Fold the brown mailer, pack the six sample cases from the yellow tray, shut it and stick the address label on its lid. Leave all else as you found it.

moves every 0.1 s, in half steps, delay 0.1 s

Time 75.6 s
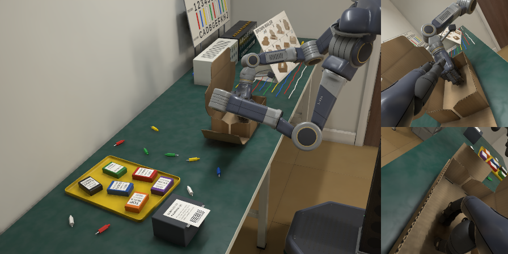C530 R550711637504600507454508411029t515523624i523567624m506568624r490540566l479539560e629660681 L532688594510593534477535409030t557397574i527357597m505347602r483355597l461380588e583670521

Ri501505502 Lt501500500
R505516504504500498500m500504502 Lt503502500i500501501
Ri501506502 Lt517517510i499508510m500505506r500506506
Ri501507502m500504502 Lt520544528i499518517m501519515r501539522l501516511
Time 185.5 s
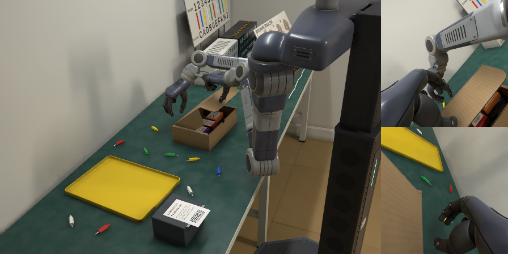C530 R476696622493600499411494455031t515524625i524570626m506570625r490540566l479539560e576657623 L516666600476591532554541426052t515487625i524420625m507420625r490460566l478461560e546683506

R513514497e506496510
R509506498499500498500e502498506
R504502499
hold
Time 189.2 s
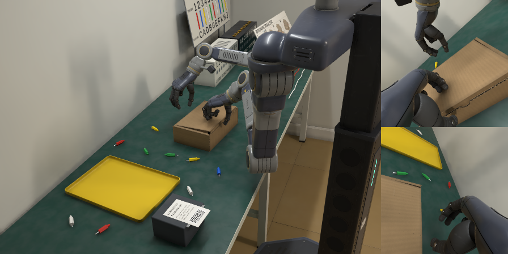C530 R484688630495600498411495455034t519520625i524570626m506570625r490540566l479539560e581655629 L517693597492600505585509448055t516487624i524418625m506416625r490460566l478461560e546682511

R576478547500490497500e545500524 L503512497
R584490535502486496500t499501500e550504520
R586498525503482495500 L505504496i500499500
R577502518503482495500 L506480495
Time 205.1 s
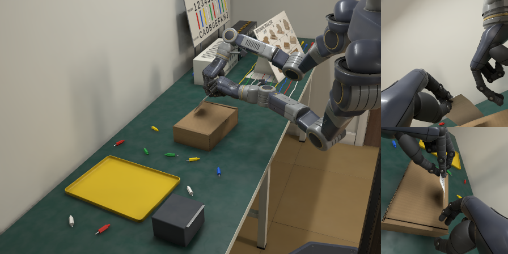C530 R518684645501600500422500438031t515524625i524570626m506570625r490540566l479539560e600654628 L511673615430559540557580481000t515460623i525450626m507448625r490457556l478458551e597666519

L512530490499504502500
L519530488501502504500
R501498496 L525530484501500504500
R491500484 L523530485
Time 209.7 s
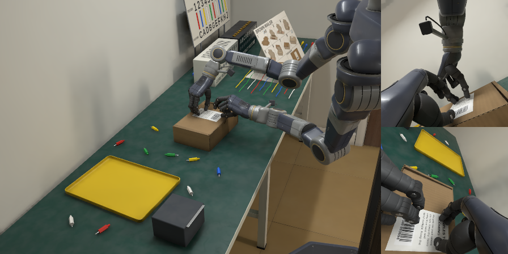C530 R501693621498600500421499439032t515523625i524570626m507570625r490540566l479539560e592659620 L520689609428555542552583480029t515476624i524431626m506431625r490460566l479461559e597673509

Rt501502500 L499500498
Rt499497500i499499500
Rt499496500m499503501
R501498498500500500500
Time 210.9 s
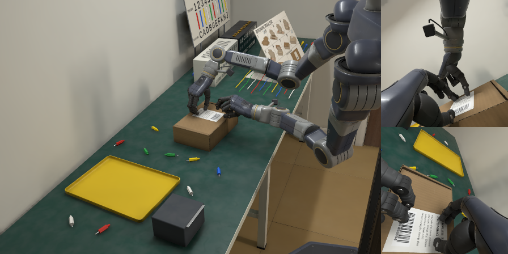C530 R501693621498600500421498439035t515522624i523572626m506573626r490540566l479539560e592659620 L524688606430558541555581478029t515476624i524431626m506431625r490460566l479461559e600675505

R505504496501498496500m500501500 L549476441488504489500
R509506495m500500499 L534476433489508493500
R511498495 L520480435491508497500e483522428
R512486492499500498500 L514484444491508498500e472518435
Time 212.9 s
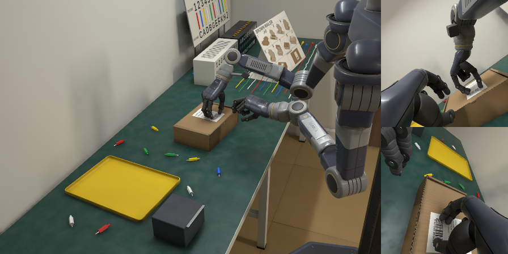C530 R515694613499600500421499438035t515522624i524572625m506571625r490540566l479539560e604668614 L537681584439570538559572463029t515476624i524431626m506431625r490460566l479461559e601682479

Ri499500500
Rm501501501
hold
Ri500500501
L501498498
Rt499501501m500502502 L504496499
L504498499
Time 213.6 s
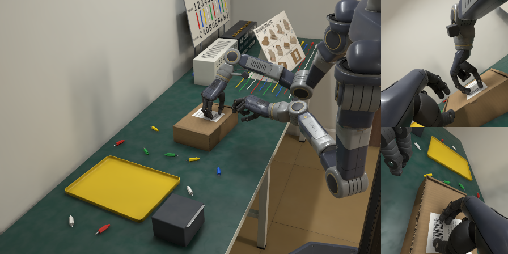C530 R515694612499600500421499438034t515521624i524571625m507571625r490540566l479539560e603668614 L537681584439570538559572463029t515476624i524431626m506431625r490460566l479461559e601682479

Rt499501500i500501500
Ri500501500
hold
R504504499t499495500i500507500m500508501 Lt500507500i500492500m500492500
R506482498t499485500i500518500m500519501 Lt500516500i500484500m500484500
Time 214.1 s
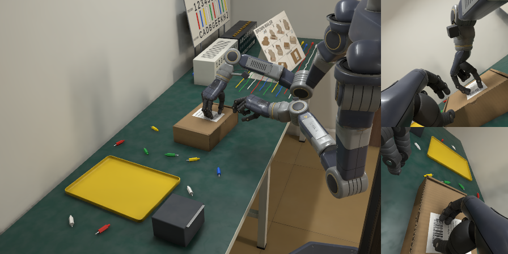C530 R515694612499600500421499438034t515522625i523571625m506571625r490540566l479539560e603668614 L538681584439570538559572463029t515476624i524431626m506431625r490460566l479461559e601682479

R516458504500506500500t500484500i500520499m500523500 Lt500516500i500484500m500484500
R538444516499514504500t501490499i500510499m500512499e529504506
R564448527498522507500t501497500i500501500m500500499
R577460535497528509500i500497501m500495500
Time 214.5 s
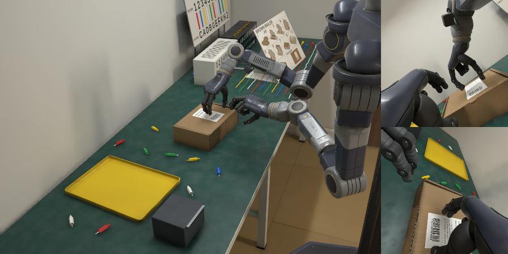C530 R519687614498600500418498442069t515507625i524590625m506592626r490540566l479539560e606669615 L537681584439570538559572463062t515491624i524415626m506415625r490460566l479461559e601683479

R580470539497532509500i500497500
R580474539497532509500
R578478537497530509500
R568480532498526507500
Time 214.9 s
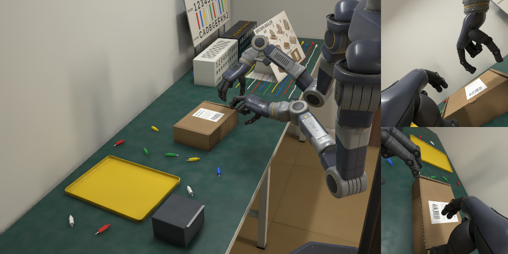C530 R536679623490599499408490463065t515507625i523586625m506587625r490540566l479539560e619675607 L538681584439570538559572463064t515493624i524414626m506414625r490460566l479461559e601683479

R556482527499520504500
R541488519499516504500
R526492511499510502500
R514496504
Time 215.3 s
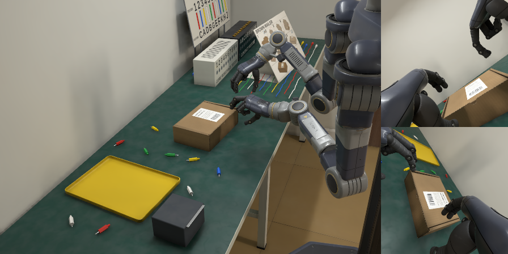C530 R548676629484599500403485479065t515507625i523586625m506587626r490540566l479539560e624678599 L538681584439570538559572463064t515493624i524414626m506414625r490460566l479461559e601683479

L501498498
hold
hold
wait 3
L503500497
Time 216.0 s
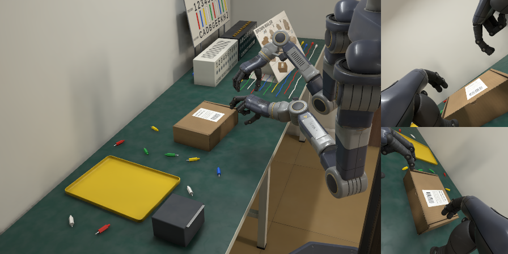C530 R550675630484599499403485480065t515507625i523586625m506587626r490540566l479539560e624679599 L538681584439570538559572463064t515493624i524414626m506414625r490460566l479461559e601683479

R501498496
L501498498
hold
hold
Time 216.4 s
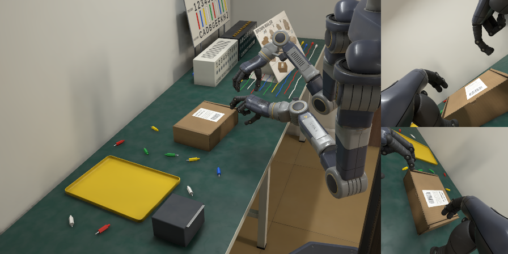C530 R550675629484599499403485480065t515507625i523586625m506587626r490540566l479539560e624679599 L538681584439570538559572463064t515493624i524414626m506414625r490460566l479461559e601683479

hold
hold
hold
hold
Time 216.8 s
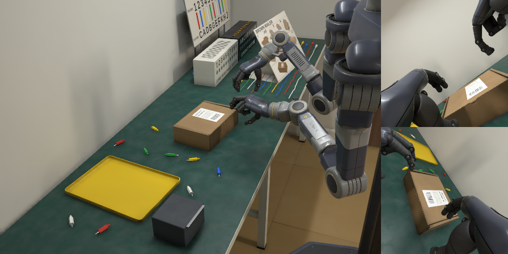C530 R550675629484599499403485480065t515507625i523586625m506587626r490540566l479539560e624679599 L538681584439570538559572463064t515493624i524414626m506414625r490460566l479461559e601683479

hold
hold
hold
hold
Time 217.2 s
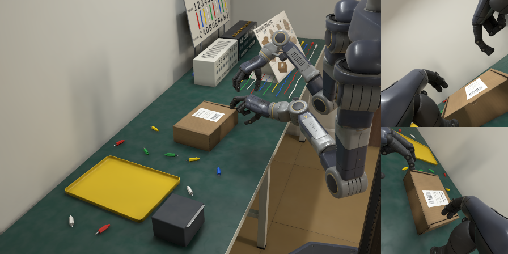C530 R550675629484599499403485480065t515507625i523586625m506587626r490540566l479539560e624679599 L538681584439570538559572463064t515493624i524414626m506414625r490460566l479461559e601683479

done
